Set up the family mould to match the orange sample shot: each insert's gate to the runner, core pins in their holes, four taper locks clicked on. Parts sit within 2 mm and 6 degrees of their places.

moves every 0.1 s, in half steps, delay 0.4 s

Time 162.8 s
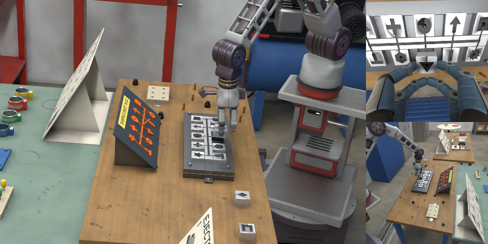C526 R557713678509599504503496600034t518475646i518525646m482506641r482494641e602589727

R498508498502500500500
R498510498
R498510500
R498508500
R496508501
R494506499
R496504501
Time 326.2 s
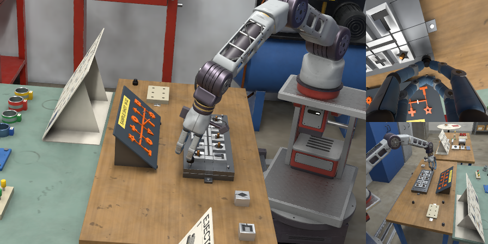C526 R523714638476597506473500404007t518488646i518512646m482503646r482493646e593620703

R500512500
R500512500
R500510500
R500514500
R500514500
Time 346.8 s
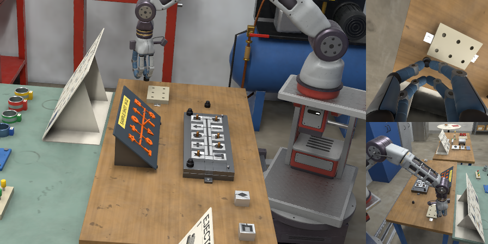C526 R488715779499600501537501407008t519488646i518512646m482504646r482493646e567604779

R600498409498528498500t500519490i500472485m500473483r500527484
R600500409500528498500t500521489i500470483m500471481r500529482
R600504411500530498500
R598510412500530498500
R599516414500528498500
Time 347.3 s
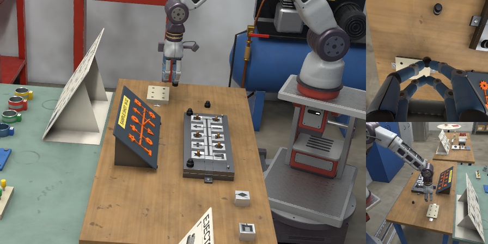C526 R515709755499600500510500401007t519489646i518512646m482503646r482493646e585586768

R595520416498526498500
R579520429498524500500
R561520445500518500500
R539514467500510498500t500518491i500473486m500474484r500526485
R520508484498506498500t500516492i500476488m500477486r500523487
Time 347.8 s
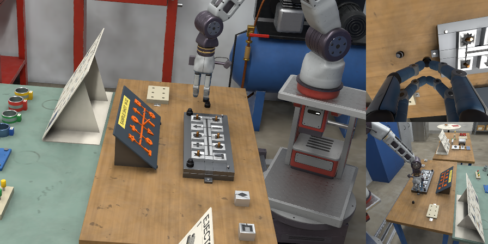C526 R542711732500600501484501401006t519489646i518512646m482503646r482493646e599578757

Rt500509496i500485493m500486492r500514493
R502500498i500486494m500487493r500513494
hold
hold
R498500500
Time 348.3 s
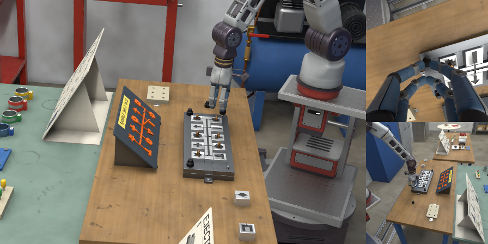C526 R553715722500600500472500404007t519489646i518512646m482503646r482493646e604577750

hold
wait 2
R498504498
R495508497502500500500
R496512499
R500512500
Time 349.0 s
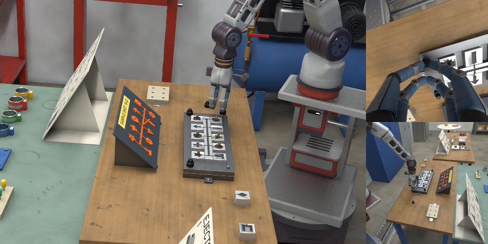C526 R553715721500600500472500404007t519488646i518512646m482504646r482493646e604577750

R500512500
R500514500
R500512500
R500514500t499512495i500483493m500483491r500517492
R498516500t499515494i500481491m500480489r500520490
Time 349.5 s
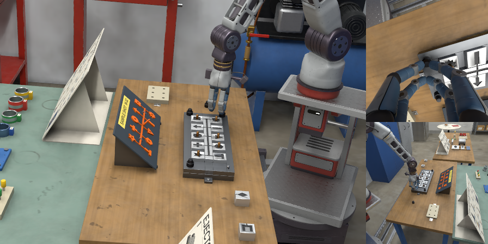C526 R553717721500600501472501404007t519488646i518512646m482504646r482493646e602579749

Rt500517492i500478489m500477486r500523487
R500510500t500520490i500475487m500474484r500525485
R500504500t500521489i500472485m500472482r500528483
R500500500t500522489i500471485m500471481r500529482
R498496500i500471484
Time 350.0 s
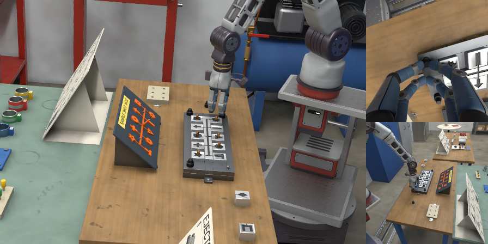C526 R553718721501600500472501404007t518488646i518511645m482504646r482493646e601579748

R498496500
hold
hold
R498496500
R498494500
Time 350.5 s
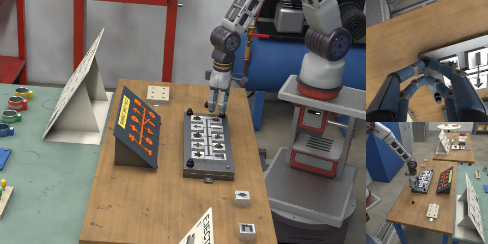C526 R553718721500600501472501404006t519489646i518511645m482503646r482494646e602579748

hold
hold
hold
R500500500
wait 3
Rt500513494i500481491m500481490r500519490
Rt500502499i500496499m500497499r500503499
Rt500499500i500501500m500501500r500499500
Rm500501500r500499500
Rt500500499m500501499r500499499
Rt500500499i500500499m500501499r500499499
Rt500496500i500503500m500504500r500497500
Rt500491500i500509500m500510500r500491500
Rt500489501i500512501m500516501r500487501
Rt500489501i500513501m500517501r500486501
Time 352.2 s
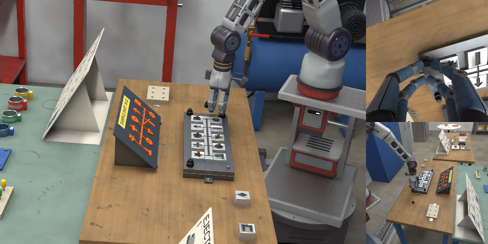C526 R553718721500600501472501404011t519487646i518513646m482506646r482491646e602579749

Rt500491501i500510501m500514501r500488501
Rt500495500
Rt500499500i500502500
Ri500499500r500498500
Ri500499500
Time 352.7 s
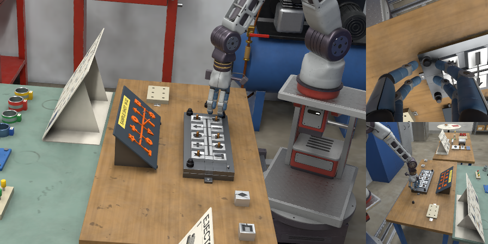C526 R553718721500600501472501404037t519473647i518526647m482523647r482477647e602579749

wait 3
R500498500
R500490500
R498482502500498500500
R497474507500496500500
R494474521500490500500
R484484549500478500500
